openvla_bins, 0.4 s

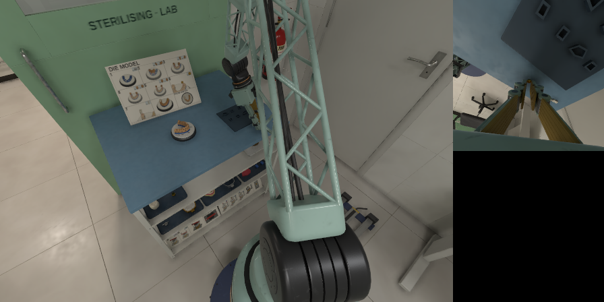R 169 -138 1071, 39 70 59, 38 -71 60, 10. Base. Camera 761, 0 -64 -77

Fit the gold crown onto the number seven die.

128 125 125 128 128 128 0 128 128 128
